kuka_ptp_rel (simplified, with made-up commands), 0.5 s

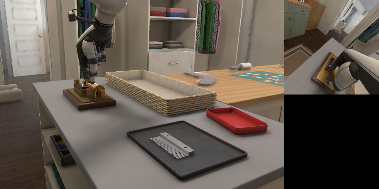R joints 20 15 86 14 83 -105, 636 -72 113, 0 0 -100, 64 77 0, 7, tips 20 47 176, 22 86 177, 9 64 89, -15 61 79, -31 59 72. Torso joints 369. Camera -135 -503 287, 92 28 -26, 29 -96 2

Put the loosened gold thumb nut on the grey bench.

PTP_REL {A1 4.07, A2 -8.86, A3 10.98, A4 2.16, A5 -13.11, A6 16.92}
GRIP(0.0)
SET_thumb({thumb_x 1.1, thumb_y 1.2, thumb_z -0.1})
SET_index({index_x 0.5, index_y -0.9, index_z -0.2})
